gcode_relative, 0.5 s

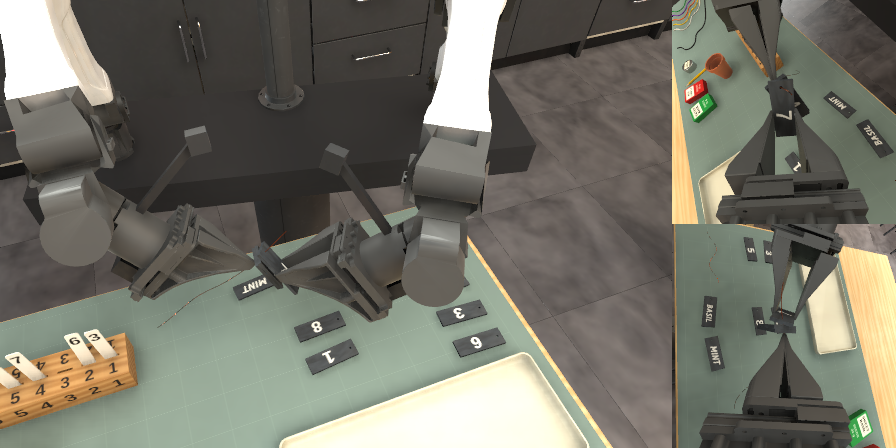R 437 -71 179, 22 70 -68, 96 -3 27, 0. L 444 -23 166, -8 -81 -58, -94 26 -24, 24. Camera 812 -21 666, -65 10 -76, 15 99 0

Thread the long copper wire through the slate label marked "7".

T2 G91 G1 X-2.3 Y-1.1 Z-2.1 A-1.6 B5.5 C3.0 S13.8
